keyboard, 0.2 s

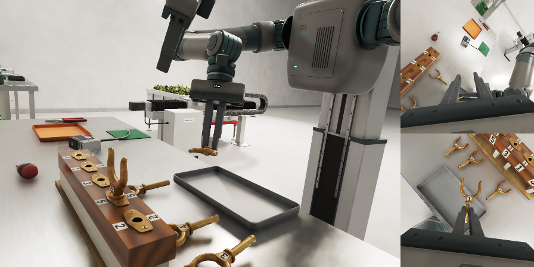R 36 183 649, -8 94 -32, -97 0 22, 11. L -69 -19 599, -29 74 60, 19 -57 80, 39. Camera 274, 2 22 98, 100 -8 0

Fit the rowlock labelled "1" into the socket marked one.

R> a26 r19 w6 k8 j2 x11
